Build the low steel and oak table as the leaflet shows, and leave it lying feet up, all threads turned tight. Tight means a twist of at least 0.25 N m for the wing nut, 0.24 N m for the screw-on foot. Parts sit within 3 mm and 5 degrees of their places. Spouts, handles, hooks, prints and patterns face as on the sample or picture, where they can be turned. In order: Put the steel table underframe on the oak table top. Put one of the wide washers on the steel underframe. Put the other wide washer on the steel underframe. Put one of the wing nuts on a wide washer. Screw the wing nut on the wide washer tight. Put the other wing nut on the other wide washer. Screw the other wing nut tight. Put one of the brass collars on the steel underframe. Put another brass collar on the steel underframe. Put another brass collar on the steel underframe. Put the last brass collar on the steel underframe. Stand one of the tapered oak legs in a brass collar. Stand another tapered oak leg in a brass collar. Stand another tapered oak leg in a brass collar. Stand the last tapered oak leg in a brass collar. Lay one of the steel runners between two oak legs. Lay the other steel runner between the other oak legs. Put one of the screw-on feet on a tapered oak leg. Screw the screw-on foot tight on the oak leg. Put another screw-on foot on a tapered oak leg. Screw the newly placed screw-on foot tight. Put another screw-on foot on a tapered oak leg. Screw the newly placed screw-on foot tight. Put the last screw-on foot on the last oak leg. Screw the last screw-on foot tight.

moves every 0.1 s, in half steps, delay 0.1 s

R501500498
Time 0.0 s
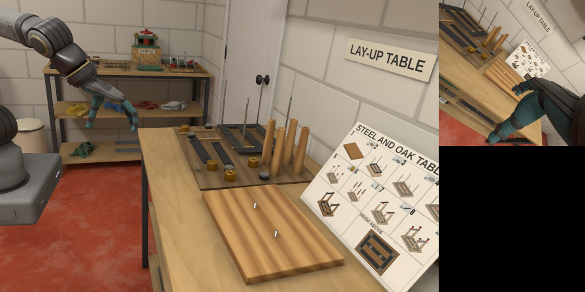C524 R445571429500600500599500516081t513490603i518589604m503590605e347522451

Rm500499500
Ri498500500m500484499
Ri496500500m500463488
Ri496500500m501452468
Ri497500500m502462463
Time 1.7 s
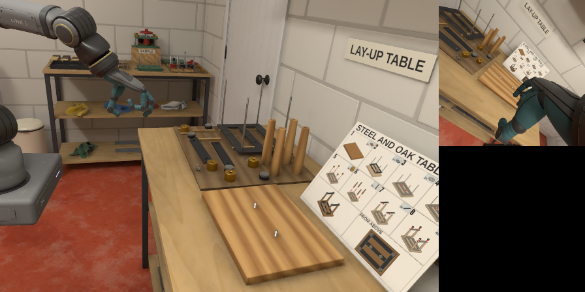C524 R459565434500600500599500517031t513509597i513569596m505537562e359521449

R532506514t500509496i501492497m500500499
Rt500499498i500500497m500501500
R507504504t500500499i500501500
Rt501505497i501495496m500500499
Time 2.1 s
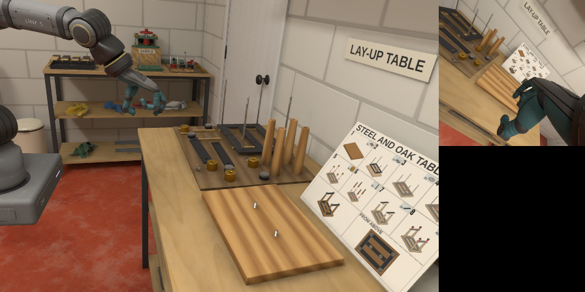C524 R463565436500600500599500516028t513511593i513567592m505537562e362521448

Rt500498498i500502499m500500501
hold
R501500498m500500501
hold
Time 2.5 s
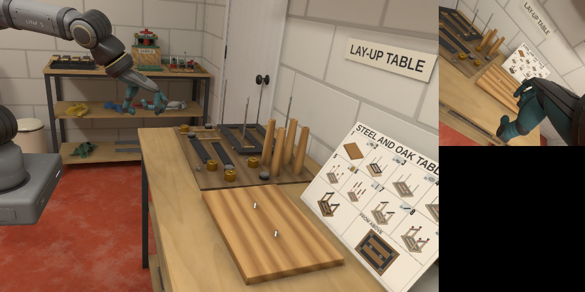C524 R463566436500600500599500516030t513510591i513568591m505537563e362521448

B501502500
B503508501
B507517503
B511526504
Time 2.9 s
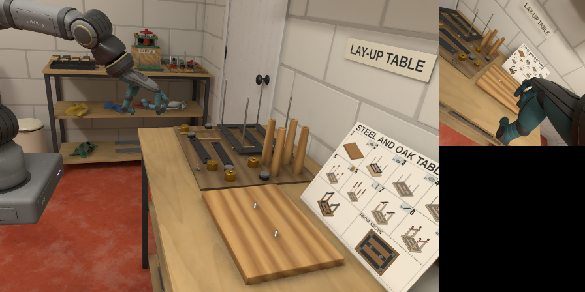C524 R464566439500600500599500517031t513509591i513569591m505537563e363521452

B514534505
B516541506
B519548508
B522554508
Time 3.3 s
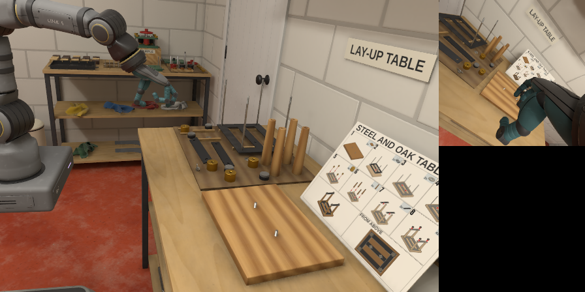C524 R467566459500600500598500519031t513509591i513569591m505537563e366521469

B524559509
B525563509
B526565510
B527567510
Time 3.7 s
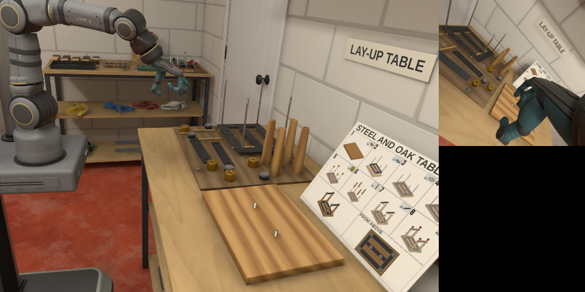C524 R473566490500600500598500521031t513509591i513569591m505537563e371521497

B527567511
B526567510
B526565510
B525562509
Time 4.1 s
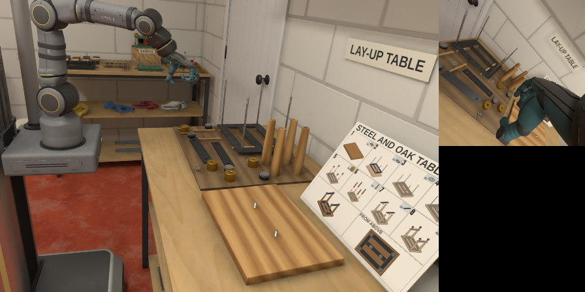C524 R478566523500600500597500524031t513509591i513569591m505537563e376521527

B523558509
B521553508
B519546507
B516539506
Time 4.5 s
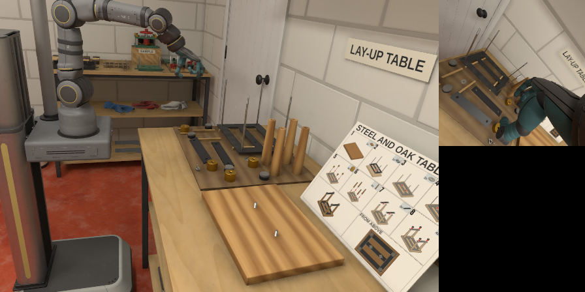C524 R481566551500600500596500526031t513509591i513569591m505537563e379521552

B513532505
B510524504
B506516502
hold
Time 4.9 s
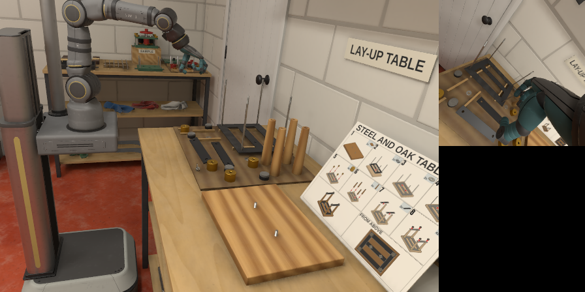C524 R483566563500600500596500528031t513509591i513569591m505537563e381521563

hold
hold
hold
hold
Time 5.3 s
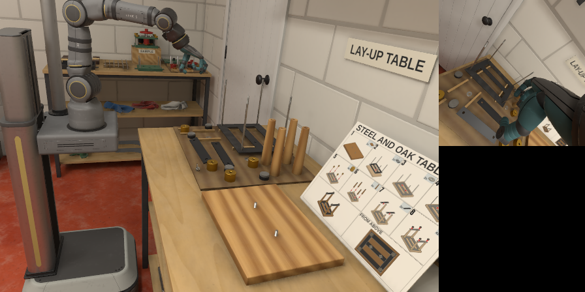C524 R482566563500600500596500527031t513509591i513569591m505537563e381521564

R499490507500494500500
R499480517500488500500
R495472540500480500500
R493470564500472500500
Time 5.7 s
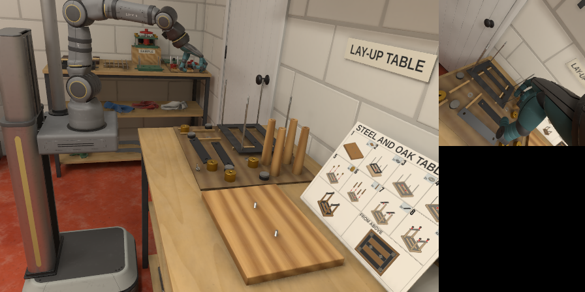C524 R482564565500600500595500532031t513509591i513569591m505537563e381521564

R488472589500466500500
R485474605500462500500
R483480604500462500500
R484490594502464501500
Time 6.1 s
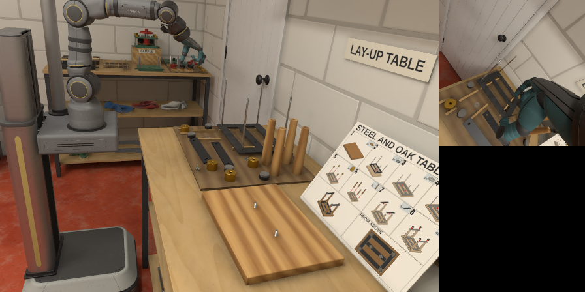C524 R480559580500600500587500549031t513509591i513569591m505537563e381521564

R487502568502470501500
R491512545502478501500
R493514523500486500500
hold
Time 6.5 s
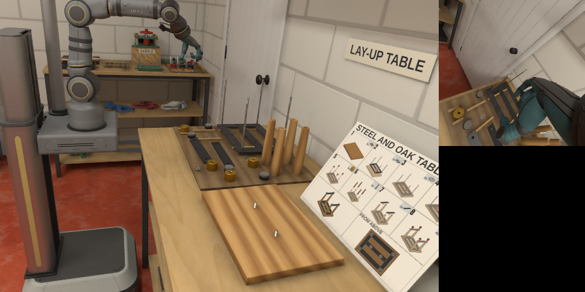C524 R478560589500600500579500561031t513509591i513569591m505537563e381521565

R500504503
hold
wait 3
R504498498
hold
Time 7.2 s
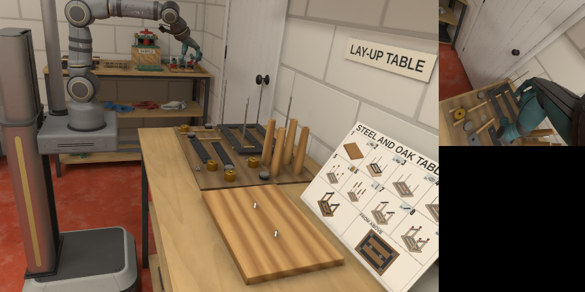C524 R478561590500600500578500562031t513509591i513569591m505537563e381521565

hold
R501500498
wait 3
B499504494
B497512484
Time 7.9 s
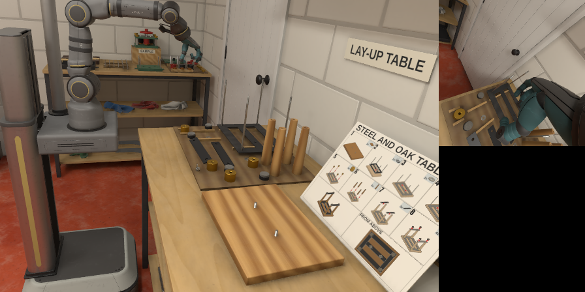C524 R478561589500600500578500562031t513509591i513569591m505537563e381521565

B495522472
B493530461
B491538450
B490545441
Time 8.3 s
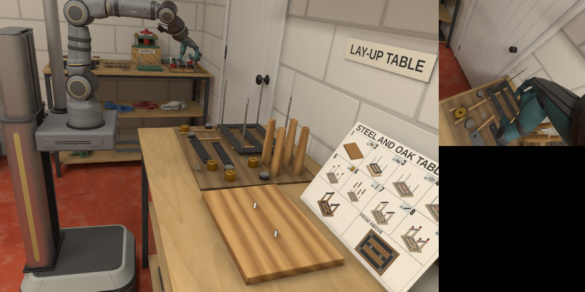C524 R475561588500600500584500555031t513509591i513569591m505537563e376521574

B489551433
B489556427
B489559423
B488561420
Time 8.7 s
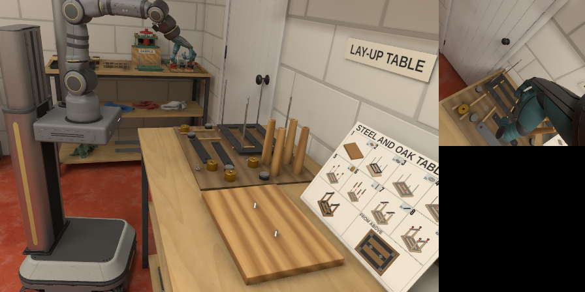C524 R469561585500600500593500537031t513509591i513569591m505537563e369521592

B488562418
B488562419
B489560422
B489556427
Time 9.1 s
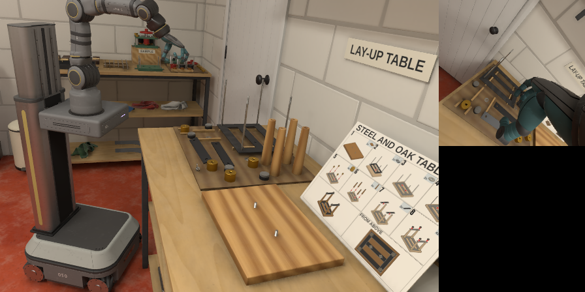C524 R461561585500600500599500514031t513509591i513569591m505537563e365521614

B490551433
B490545440
B491538449
B493531459
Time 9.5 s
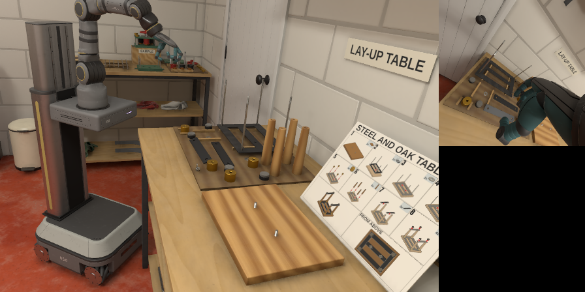C524 R455561585500600500600500495031t513509591i513569591m505537563e366521631

B495522470
B497513482
B499506492
B501507492
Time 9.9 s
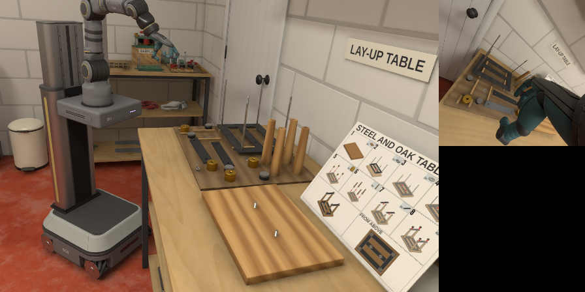C524 R452561586500600500599500488031t513509591i513569591m505537563e367521637

B503515483
B506525471
B509535459
B511544449
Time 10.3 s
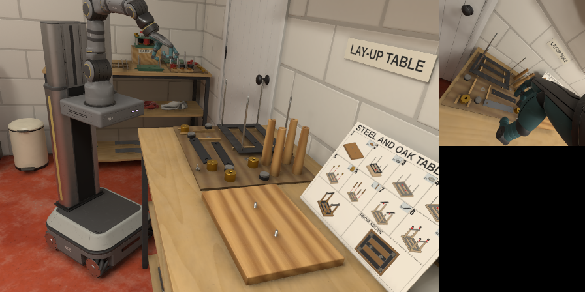C524 R453561585500600500598500482031t513509591i513569591m505537563e373521643

B513551440
B516557432
B518562426
B519566422
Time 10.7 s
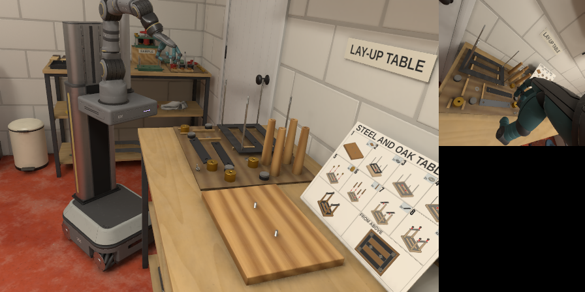C524 R457561583500600500593500464031t513509591i513569591m505537563e390521655

B519568420
B519568419
B519567419
B519565422
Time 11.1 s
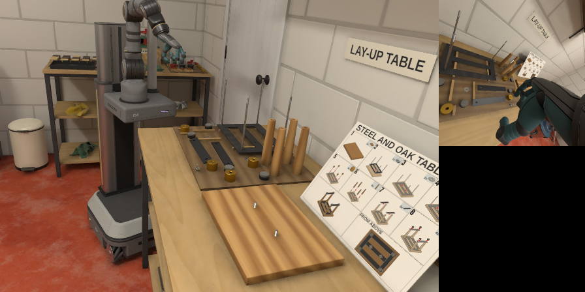C524 R462561581500600500582500443031t513509591i513569591m505537563e413521666

B518562427
B516556433
B513550440
B511542449
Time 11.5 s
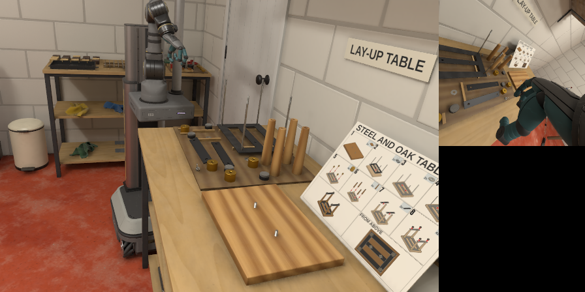C524 R466561577500600500569500428031t513509591i513569591m505537563e434521671

B508534460
B506525471
B503515483
hold
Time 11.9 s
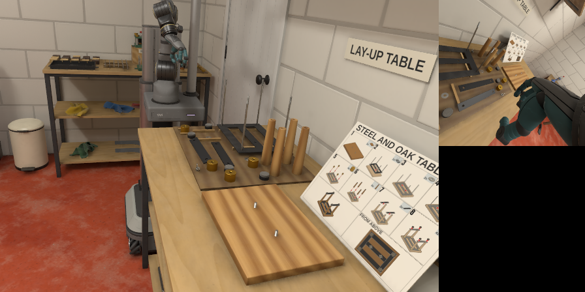C524 R467561575500600500561500421031t513509591i513569591m505537563e444521671

hold
hold
hold
R506498508500492500500
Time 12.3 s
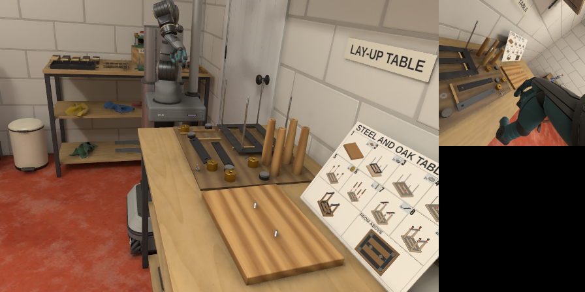C524 R467561575500600500560500420031t513509591i513569591m505537563e444521671

R513500519500482500500
R538518527500470500500
R562544529500460500500
R588568529500454500500
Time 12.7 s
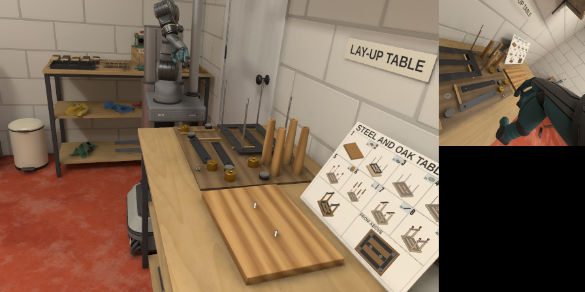C524 R470562577500600500568500427031t513509591i513569591m505537563e444521672

R602584528500450500500
R609592526501448498500
R612596526501448498500
R613598524501450498500
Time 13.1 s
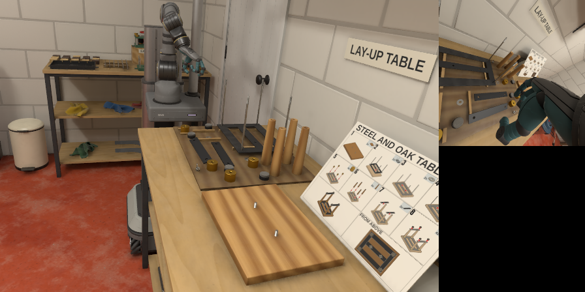C524 R486575582500600500585500447031t513509591i513569591m505537563e445521668

R613598524500450500500
R613598522500452500500
R613600522500452500500
R613600522501452498500
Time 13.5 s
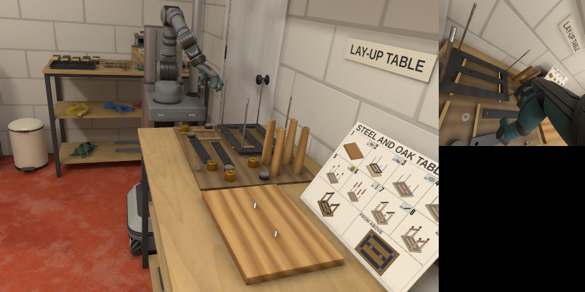C524 R504590586499600500596501472031t513509591i513569591m505537563e449523658

R613600522501452498500
R613600522500454497500
R614598520498454499500
R612600519498456499500
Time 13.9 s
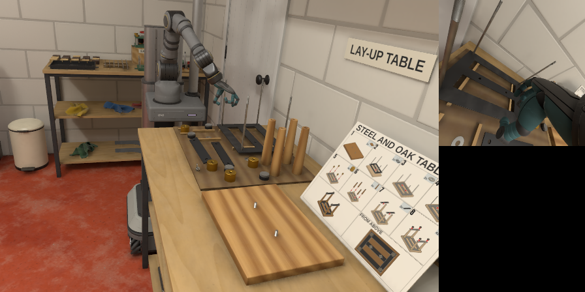C524 R521606589500600500600500498031t513509591i513569591m505537563e456529644

R611598517498458499500
R605594515500462500500
R593584510501468498500
R574568505500478497500
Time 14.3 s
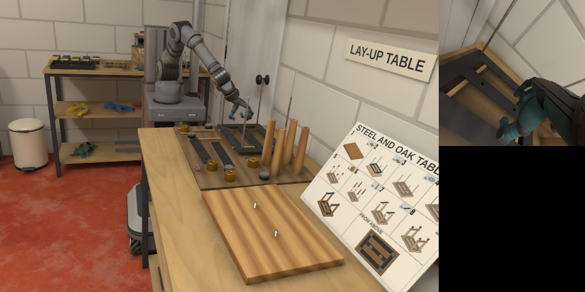C524 R539621592499600500598501520031t513509591i513569591m505537563e467540632

R554550501
R530528499498496499500
R514512499
hold
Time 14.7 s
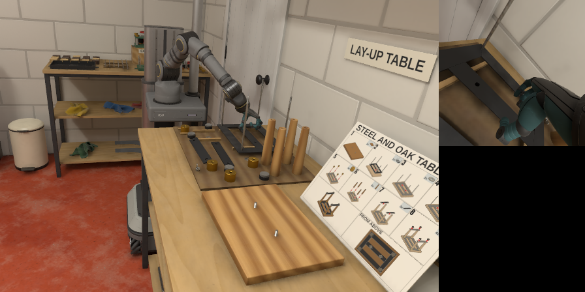C524 R547629592500600500596500527031t513509591i513569591m505537563e471547629

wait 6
R497498500
hold
hold
R496510499
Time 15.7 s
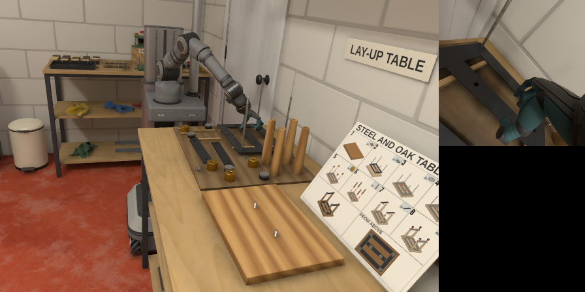C524 R548629592500600500596500527031t513509591i513569591m505537563e471547629

R496522499
R496532499
R497536500
R498536499
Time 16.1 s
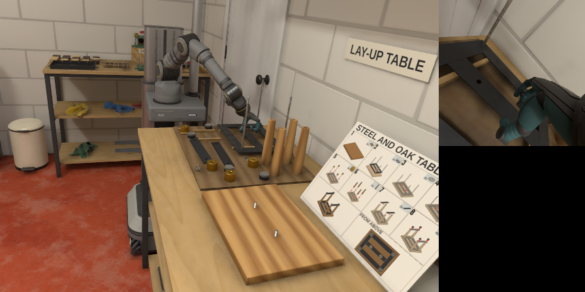C524 R547633592500600500596500527031t513509591i513569591m505537563e472548628

R498536499
R498534499
R498530499
R497520500
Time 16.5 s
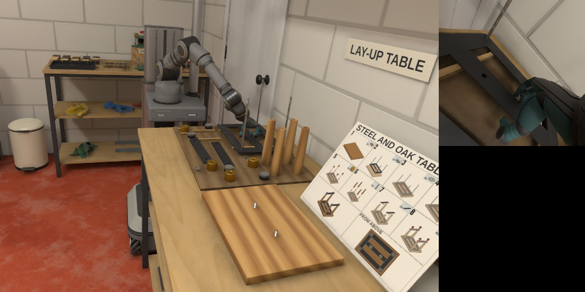C524 R547639592500600500596500527031t513509591i513569591m505537563e472551626

hold
hold
Rt500503500i500497500
Rt500505500i500495500
hold
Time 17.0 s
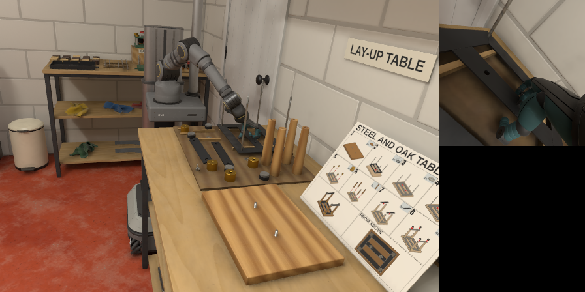C524 R547640592500600500596500527030t513510591i513568591m505537563e472552625

Rt501505500i501495500
Ri501495500
Rt501503500i500499500
Ri500501500
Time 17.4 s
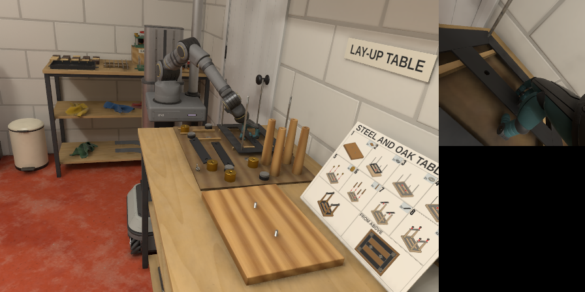C524 R547640592500600500596500527022t514515591i514563592m505537562e472552625

Rt500502500
Rt500502500
Rt500503500
Rt501503500
hold
Rt500502500
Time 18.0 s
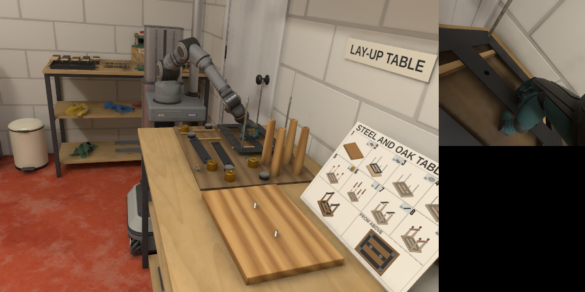C524 R547640592500600500596500527017t515520591i514564592m505537562e472552625

hold
Rt500502500
hold
Rt500500499i501496499
Rt500507496i501489496m500500498
Rt501514494i503483493m500500497
Rt501515493i502483492
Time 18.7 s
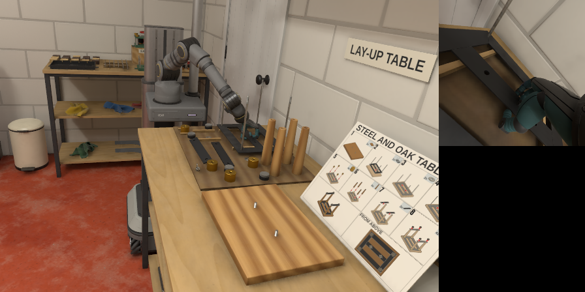C524 R547640592500600500596500527013t514523590i514559591m505537561e472552625

Rt502517493i503484493m500500497
Rt502516492m500500498
Rt502515492i503487494m500500498
Rt502515492i503488494m500500498
